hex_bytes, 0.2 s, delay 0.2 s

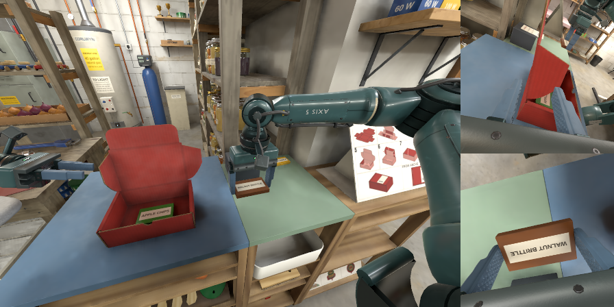R 57 296 322, 0 100 -1, -97 0 -26, 94. L -396 252 331, 93 26 25, 30 -18 -94, 41. Base. Camera 405, 0 51 86, 100 0 0

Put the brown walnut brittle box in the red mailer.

799A3F81A7FB80180F29D8008008008008008009FA800800800
